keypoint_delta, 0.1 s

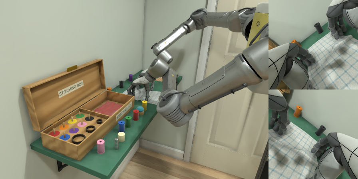R 80 481 1161, -3 100 -3, -94 -2 33, 68, tips 12 10 134, 25 94 136, 6 94 135, -12 95 131. L 45 482 1027, 1 100 4, 88 1 -48, 73, tips 11 -7 134, 25 -96 135, 7 -96 135, -12 -97 131. Base. Camera 498, 1 39 92, 100 -3 0

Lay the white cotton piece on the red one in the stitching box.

R502506499512501494484500505t498488499i500503500m500508500r500503500 L500505499512501495488500507t498510499i500497500m500492500r500497500 B500500500
